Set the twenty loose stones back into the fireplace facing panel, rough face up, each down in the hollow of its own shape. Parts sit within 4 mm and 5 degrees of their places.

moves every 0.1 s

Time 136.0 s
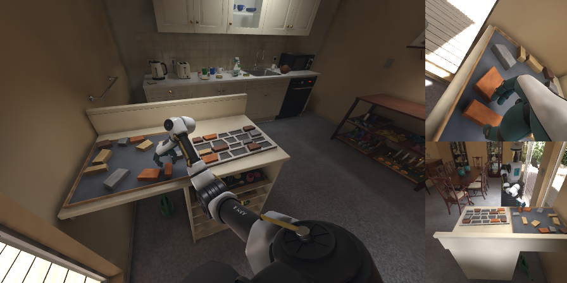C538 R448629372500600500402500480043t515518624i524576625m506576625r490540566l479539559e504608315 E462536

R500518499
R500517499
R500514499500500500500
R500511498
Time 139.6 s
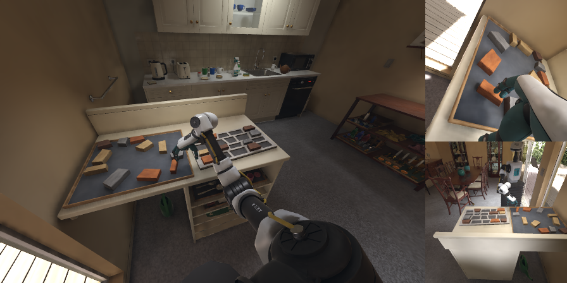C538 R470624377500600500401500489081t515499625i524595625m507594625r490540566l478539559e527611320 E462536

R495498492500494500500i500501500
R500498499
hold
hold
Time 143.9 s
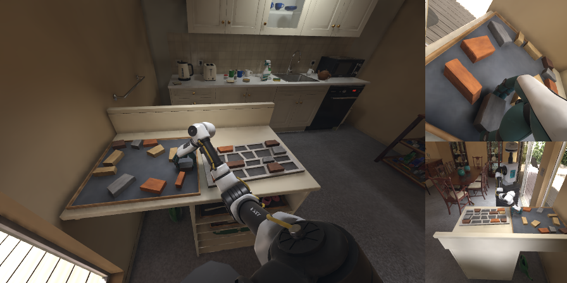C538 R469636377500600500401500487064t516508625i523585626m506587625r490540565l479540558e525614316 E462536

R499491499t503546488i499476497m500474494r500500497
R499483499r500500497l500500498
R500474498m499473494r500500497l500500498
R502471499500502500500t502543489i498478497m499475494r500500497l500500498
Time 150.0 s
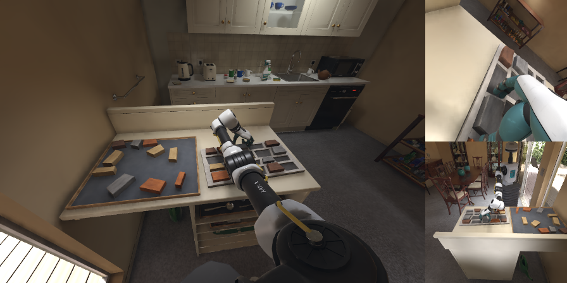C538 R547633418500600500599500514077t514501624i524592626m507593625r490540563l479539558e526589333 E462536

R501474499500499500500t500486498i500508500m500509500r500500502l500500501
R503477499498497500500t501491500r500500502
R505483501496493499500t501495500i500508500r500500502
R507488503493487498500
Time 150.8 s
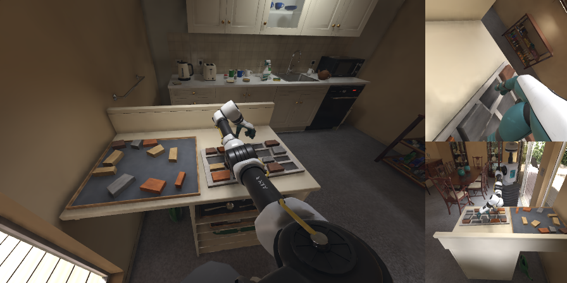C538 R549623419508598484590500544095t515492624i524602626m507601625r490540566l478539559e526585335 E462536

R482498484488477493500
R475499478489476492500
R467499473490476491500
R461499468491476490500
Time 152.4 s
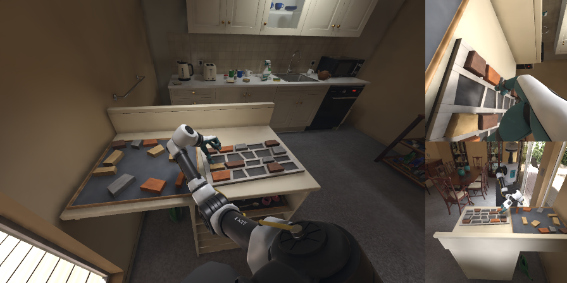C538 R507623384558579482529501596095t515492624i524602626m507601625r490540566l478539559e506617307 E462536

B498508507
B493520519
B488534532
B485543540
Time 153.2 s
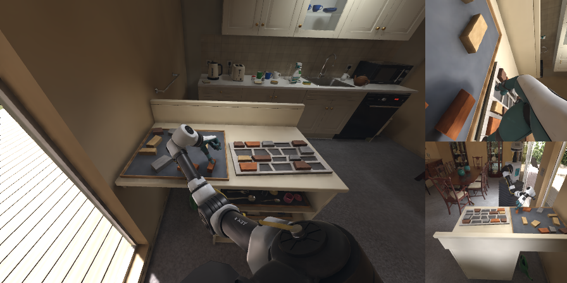C537 R508623385559579482529500596095t515492624i524602626m507601625r490540566l478539559e508617308 E462536

hold
hold
hold
hold
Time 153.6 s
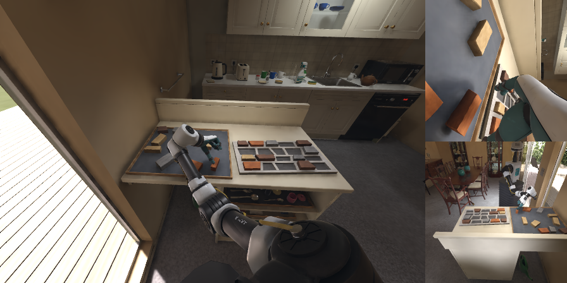C538 R507624385558579481529501596095t515492624i524602626m507601625r490540566l478539559e506616307 E462536

hold
hold
hold
hold
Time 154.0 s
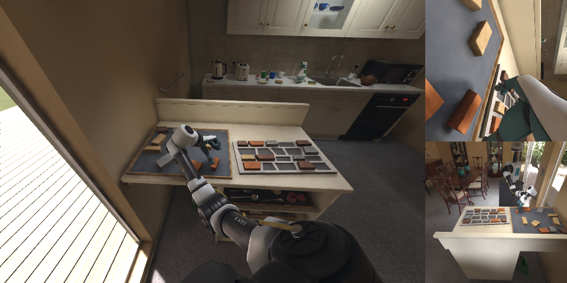C538 R507623384558579482529501596095t515492624i524602626m507601625r490540566l478539559e506617307 E462536

hold
hold
R498505497500499500500
R495513496501498500500
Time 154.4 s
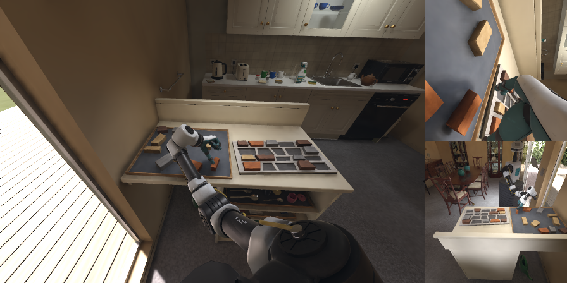C538 R507624384558579482529501596095t515492624i524602626m507601625r490540566l478539559e506617306 E462536

R495518496501497499500
R497518497
R499518498
R499517498
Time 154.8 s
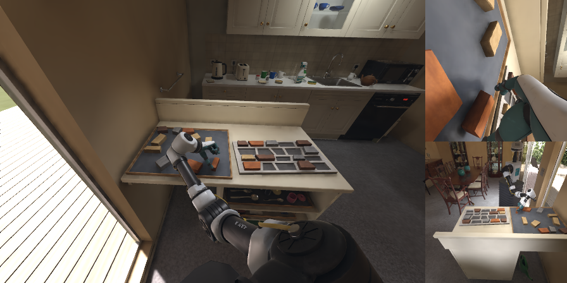C538 R506632384560579484526500596095t515492624i524602626m507601625r490540566l478539559e507620303 E462536

R499515498
R499511498
R500505499
hold
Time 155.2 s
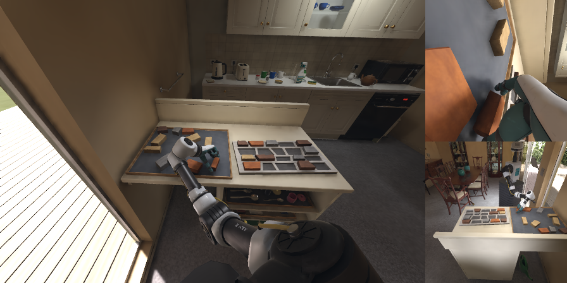C538 R505637384560579484526500597095t515492624i524602626m507601625r490540566l478539559e508621302 E462536

hold
hold
Rt500514501i500490500m500488500
hold
Rt500512500i500491499m500489500
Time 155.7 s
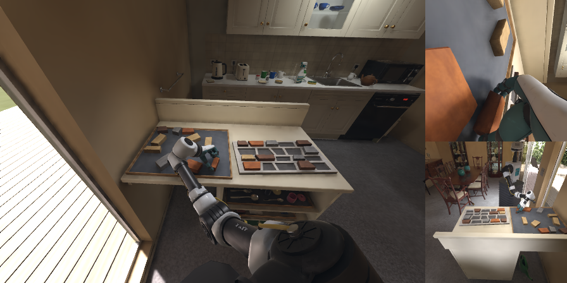C538 R505637384560579484526500597077t515501625i524595626m507591625r490540566l478539559e508621302 E462536

Rt500504500i500501500m500499500
Rt500521500i499491502m500492499r500500498l501500498
Rt501539497i499481502m499483498r500500497
R500496498t502544494i498476501m499479496l501500497
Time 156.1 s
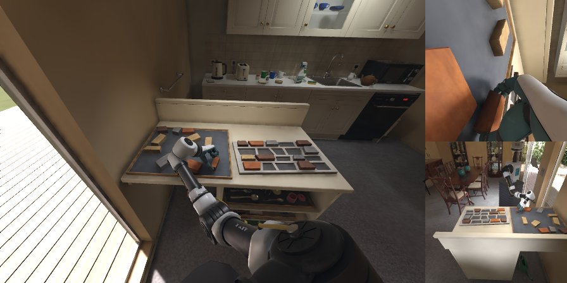C538 R505637384560579484526499597073t515505625i524595626m506590625r490540564l479539558e508621302 E462536

R500493498t502544492i499474500m499476495r500500497
R500488499t503544491i498473499r500500497l501500497
R500482499r500500497
R499482499r500500497l500500498
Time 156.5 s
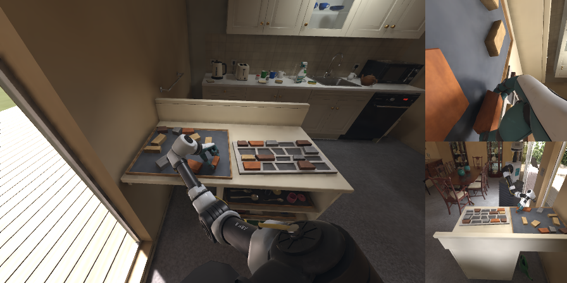C538 R505633383560579484526500597070t516505625i523592626m506588625r490540561l480539555e507620302 E462536

R499488498t502544491i499476499m500478496r500500497l500500498
R500494499
hold
R500498499r500501498l500501499
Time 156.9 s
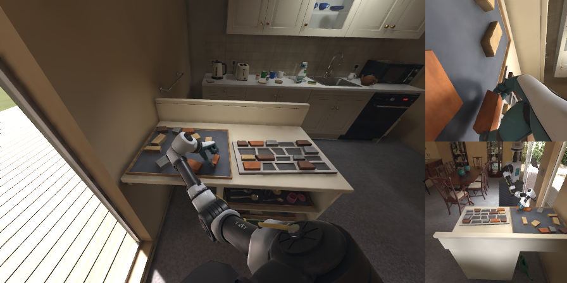C538 R505631384560579484526500597070t516505625i524592626m506588625r491540558l479539553e507620303 E462536

hold
hold
Rr499501499l500501499
R499498498
hold
Rr500502499l500501499
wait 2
R500493499
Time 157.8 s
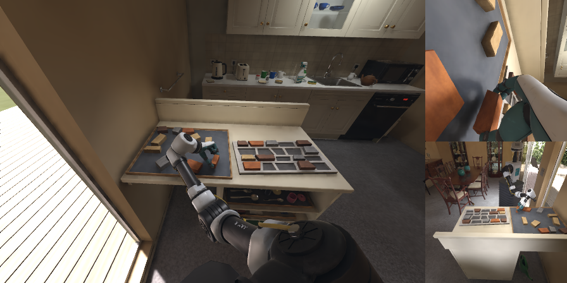C538 R505631383560579484526500597070t515505625i524592626m506588625r490543556l478542551e507620303 E462536

R500488499
R500480499
R499476498500500501500
R500480499501501502500
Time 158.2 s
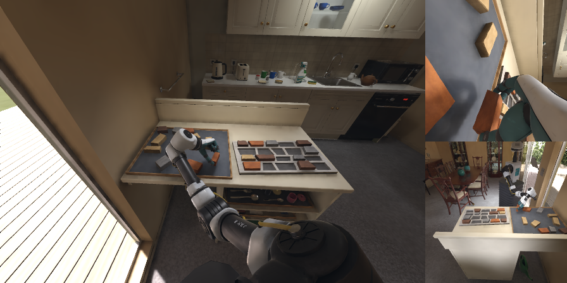C538 R505626383559579484526500597070t515505625i524592626m506588625r490543556l478542551e506618304 E462536

R500489500501502504500
R502495502502505508500
R502495503505508513500
R503495504507511517500
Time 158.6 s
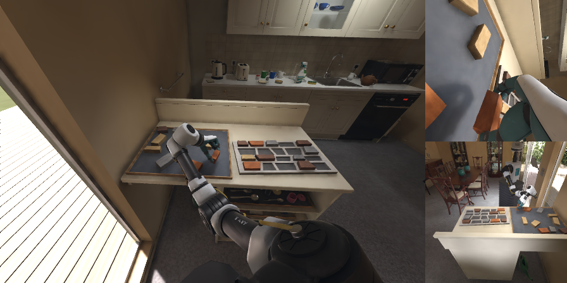C538 R505623385550585483532500595070t515505625i524592626m506588625r490543556l478542551e507617307 E462536

R503496503508513519500
R504496504509513519500
R503497503510513519500
R503497503511512518500
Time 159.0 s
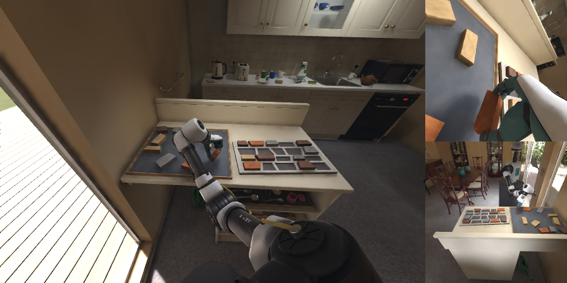C538 R506623387523597488548500588070t515505625i524592626m506588625r490543556l478542551e513617309 E462536

R503497503511513518500
R503497503512513517500
R503497502513513517500
R503498502514513516500
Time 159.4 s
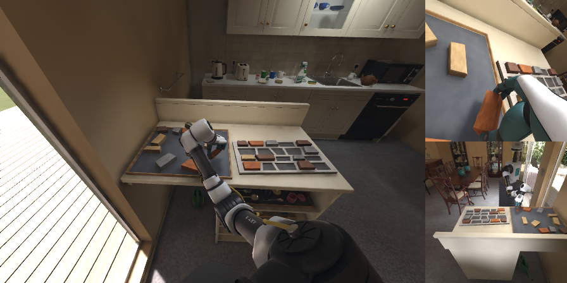C538 R506623389498600502563500578070t515505625i524592626m506588625r490543556l478542551e521620309 E462536

R503498502515513515500
R503498501515513515500
R502498501516512514500
R502499502517512513500
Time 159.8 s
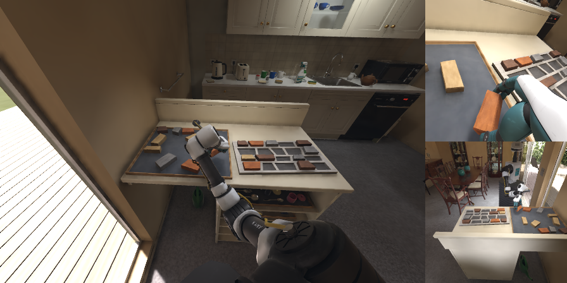C538 R506623391479595524576500565070t515505625i524592626m506589625r490543556l478542551e528624305 E462536

R501499502517513513500
R501499501516512512500
R500499500514510509500
R500500500510507506500
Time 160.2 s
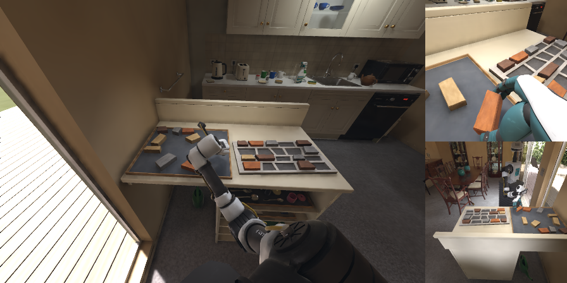C538 R506623393471583548585500552070t514505625i524592626m506589625r490543556l478542551e531628298 E462536

R500499500507505504500
hold
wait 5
R500497499
hold
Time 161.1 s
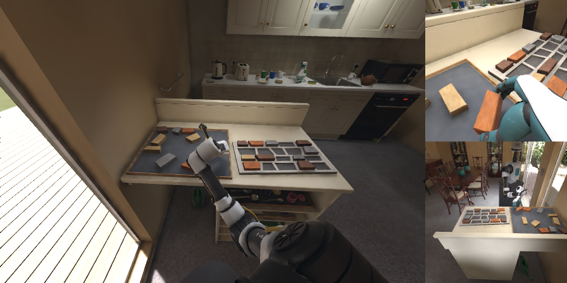C538 R506623394470579554587500549070t514505625i524592626m506589625r490543556l478542551e532629296 E462536

hold
R500497498
hold
R500499498
R499507498
R499516498
R499521498t504544491i497476499m500478496
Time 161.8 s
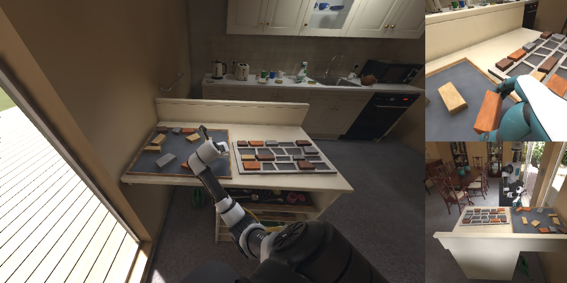C538 R506627394470579554587500549070t514505625i524592626m506589625r490543556l478542551e532630295 E462536

R499520498
R500519498
R500517499
R500512499
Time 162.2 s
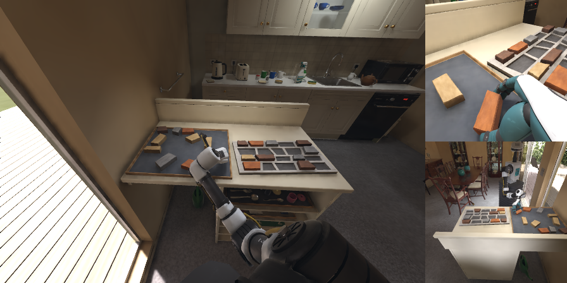C538 R506635394470579554587500549070t514505625i522592626m506589625r490543556l478542551e534632291 E462536

R500508499
hold
R500502498
R499501499
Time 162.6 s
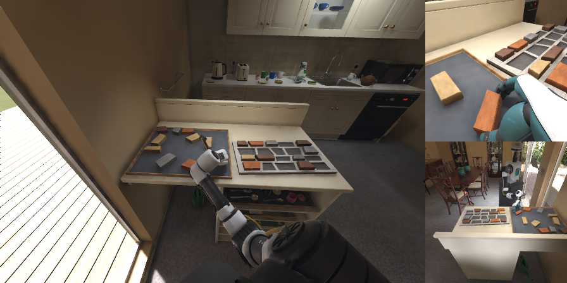C538 R506637394470579554587499549070t514505625i523592626m506589625r490543556l478542551e534632291 E462536

hold
hold
Rt502523498i499488500m500489499
Rt500501500i500500501m500499500
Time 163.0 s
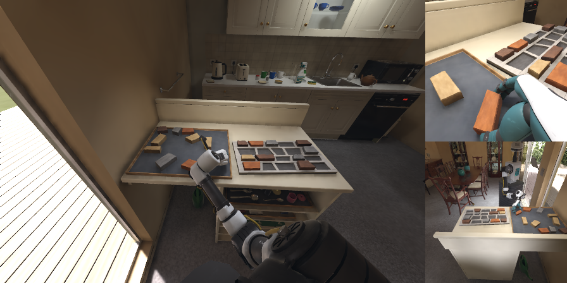C538 R506637394471578555587499548070t514505625i523592626m507589625r490543556l478542551e534632291 E462536

Rt500498500i500502500m500502500
Rt500496500i500504500m500504500
Rt501490500i500510499m500513500r500499502l500499501
Rt501488499i501511498m500513500r500497503l501497503
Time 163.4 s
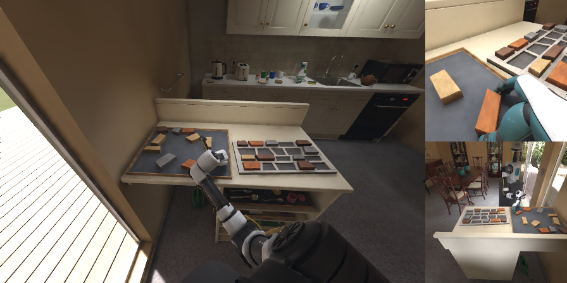C538 R506638394470579554587500549082t514499625i523598626m507594625r490543556l478542551e534632290 E462536

Rt501492499i501506499m500509500r500498506l501498505
Ri501500500r500499504
R500495499r500500503l500500502
R500490499r500501504l500500503
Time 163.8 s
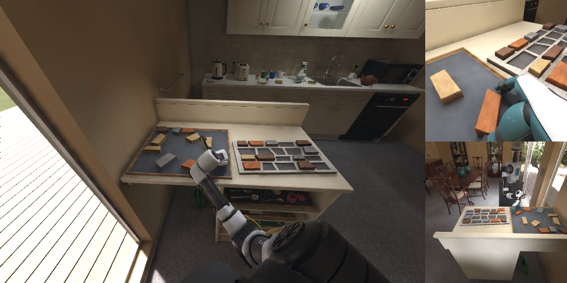C538 R506638394470579554587500549096t515492624i524603625m507603625r490541561l479539556e534632291 E462536

R500481499
R500471499r500500502l500500503
R500469499r500500502
R499477499r500499501
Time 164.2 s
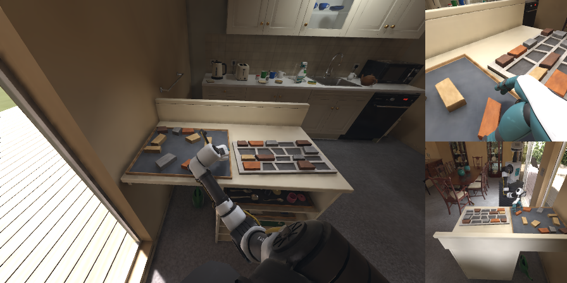C538 R506629394470579554587500549096t515492624i524602625m507603625r490541565l478539559e533631294 E462536

R499486499r500499501l501500501
R499491499500500501500
R500493500
R500495499
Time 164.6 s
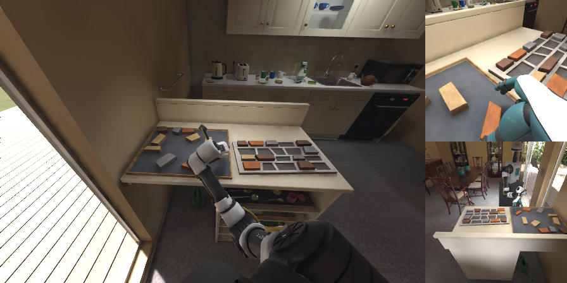C538 R506625394469579554587501549096t515492624i524602625m507603625r490540566l479539559e532630296 E462536

hold
hold
hold
R500498499498497499500t500513500i500487500m500488500
R500498500497492498500
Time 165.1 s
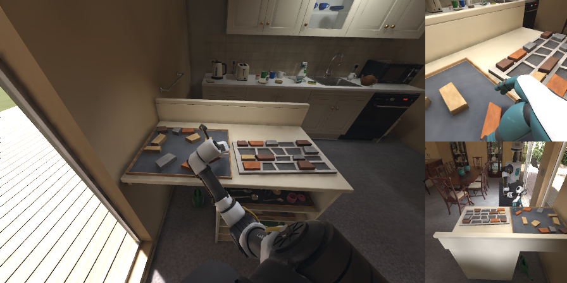C538 R506625394469579553587501550091t515494625i524599626m507601625r490540566l479539559e532630296 E462536

R500497501495485496500t500511500i500489500m500488500
R501497502494478495500t500510500i500490500m500488500
R501496503492471493500t500512500i500488500m500488500
R500497503492467491500t500506500m500489500
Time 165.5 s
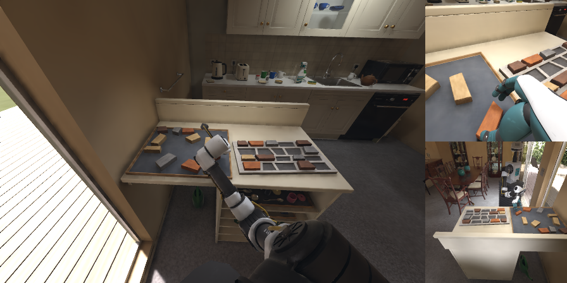C538 R506625395462585536570500572059t515510625i524583626m507584625r490540566l479539559e543627301 E462536

R499497502492465489500t500504500i500495500m500495500
R498496502494465488500t500503500i500498500m500497500
R498496502495465487500
R497497502497465487500t499500500i500499500
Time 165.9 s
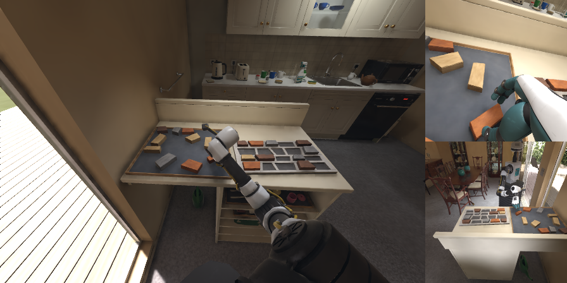C538 R506624395466594510528500596048t515515625i524578626m507578625r490540566l479539559e555619308 E462536

R497497502498465487500t500504499i500497499m500497499r500500499l500500499
R497497502500465486500t500501500i500500499m500499500r499500500l500499500
R497497501502465486500i500501500l500500501
R497498500503466487500m500501500r500500501l500500501
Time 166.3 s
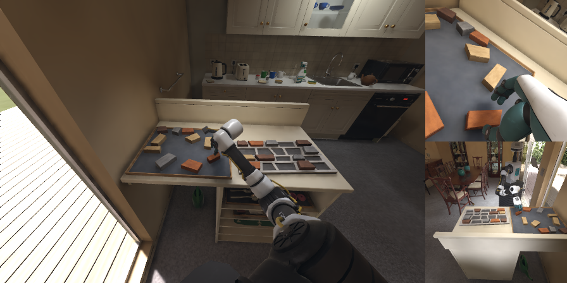C538 R505624395484599497481500598045t515516624i524577625m507577625r490540566l479539559e558614313 E462536

R498497500504469488500
R498498499505473490500
R498498499504480493500
R499498499503487496500
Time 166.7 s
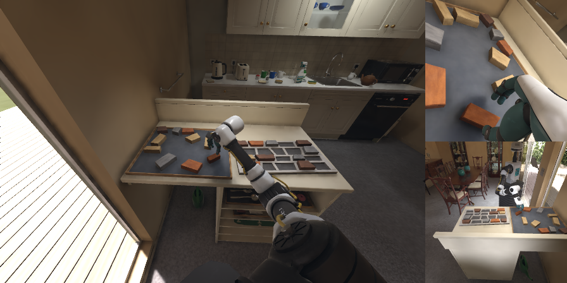C538 R505624396499600499446500584046t515516625i524578625m507577625r490540566l479539560e558611315 E462536

hold
R500498499501498500500
hold
hold
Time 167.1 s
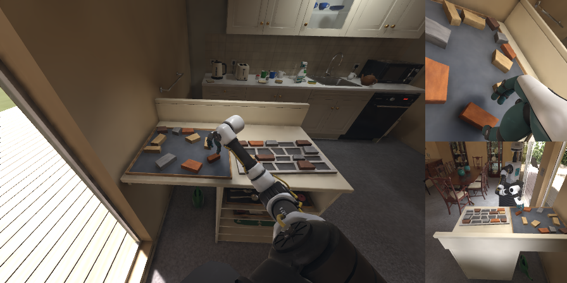C538 R505624396500600500441500581046t515516625i524578625m507577625r490540566l479539560e558611316 E462536

R500505498
R500512497
R500518497
R499518498500500499500
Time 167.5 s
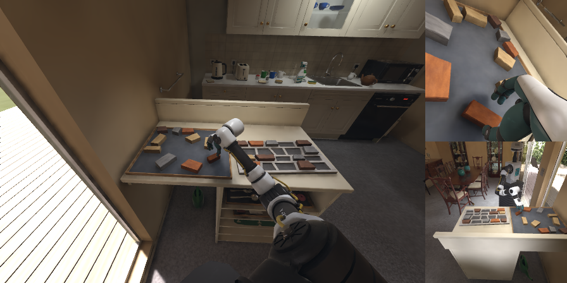C538 R505629396500600500441500581046t515516625i524578625m507577625r490540566l479539560e559612314 E462536

R499517499
R499516499
R500514499500500500500
R500511498
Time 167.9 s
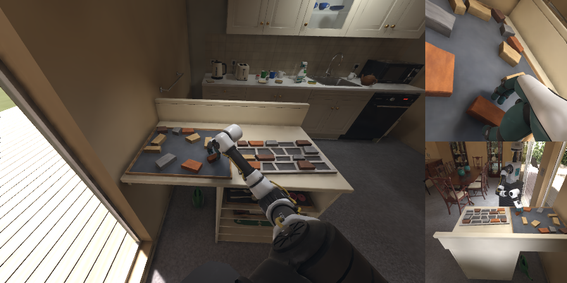C538 R505636396501600500441501581046t515516625i524578625m507577625r490540566l479539560e557615312 E462536

R500505498
hold
hold
hold
Rt500512500i500488500m500489500
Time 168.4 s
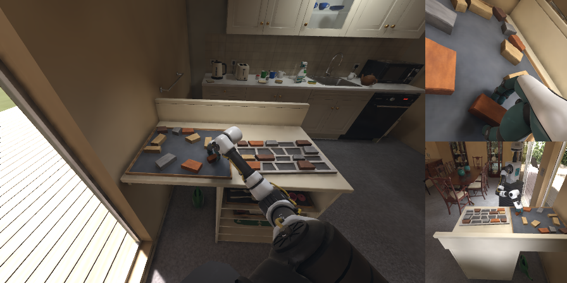C538 R505638396501600500441500581046t515516625i524577625m507577625r490540566l479539560e557616311 E462536

Rt500513500
Rt500512500i500488500m500488500
Rt501507498i499498499m499499499r500500499l500500499
Rt502524492i498491497m499492496r500500497l500500498
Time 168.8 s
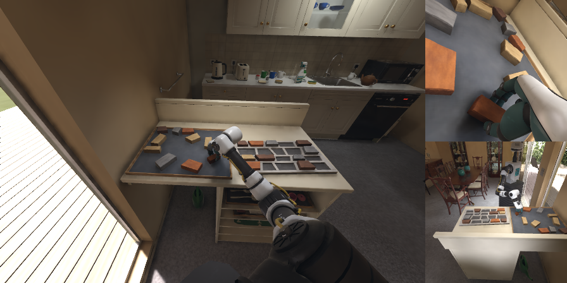C538 R505637396501600500441500581031t515523625i524569626m506570626r490540566l479539560e557616311 E462536

Rt504539483i497484494m499485492l501500497
R499496499t504540482i498480493m499482492r500500497
R499492499t505541481i498476492m499478491r500500497l501501497
R499483499r500500497
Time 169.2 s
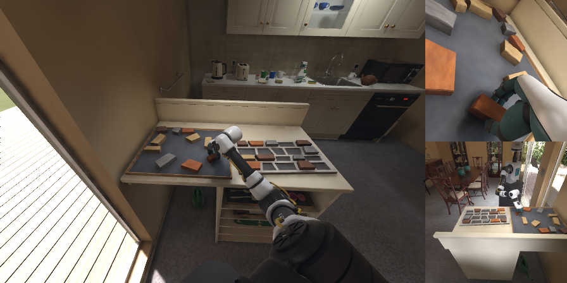C538 R505636395501600500441500581028t515527624i524570625m506570625r490540562l479540556e557615311 E462536

R500474499r500500497l500500498
R502469502500501500500r500500497l500500498
R505473506500503500500t504539482i497478492m500479491l500500498
R507480510500504501500t504538483i497478493m500480492r500501497l500501498
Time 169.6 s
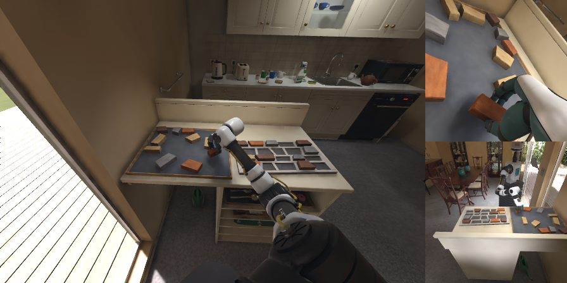C538 R506627397500600500443500582028t515526624i524569625m507570625r490540559l479540553e558612315 E462536

R508486512500505501500
R507490510t504537484i497480493m498481492l500501498
R503494504500502500500t504536485i497480494r499501499
Rt504535485l500501499
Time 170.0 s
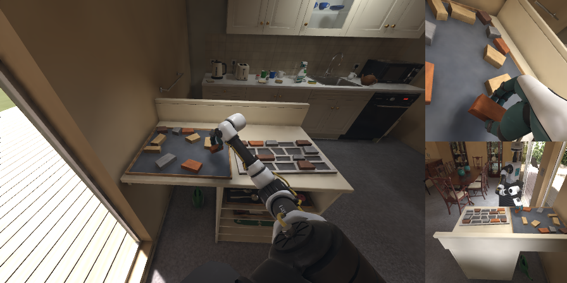C538 R509624401500600499447500585028t515526624i524569625m506570625r490541557l478541551e557609317 E462536

R499497498m499481493r499501499l500501499
R500497498501500500500r500502499
R500497499
hold
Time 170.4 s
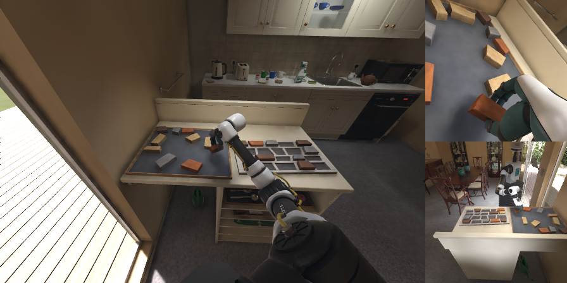C538 R509624401500600500447500585028t515526624i524569625m506569625r490543556l478542551e558609317 E462536

Rt504534486i498481494m499482493 B500500499
B502498492
Rt503533487m499483493 B505495479
R500498499 B508491464
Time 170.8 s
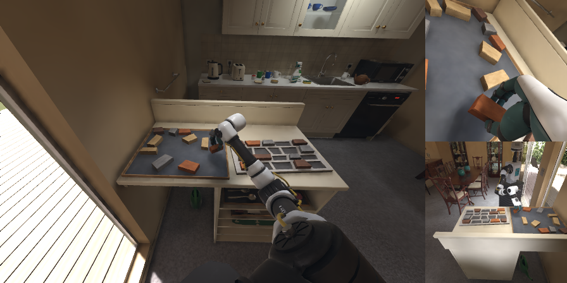C538 R509624401500600500447500585028t515526624i524569625m506569625r490543556l478542551e557609318 E462536

Ri498482494 B511488450
B514485438
B516483429
B517481424
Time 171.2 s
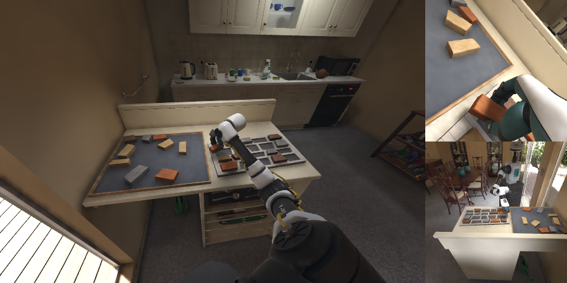C538 R509624401500600500447500585028t515526624i524569625m506569625r490543556l478542551e555609317 E462536

B517481423
B517481424
B516483429
B514485437
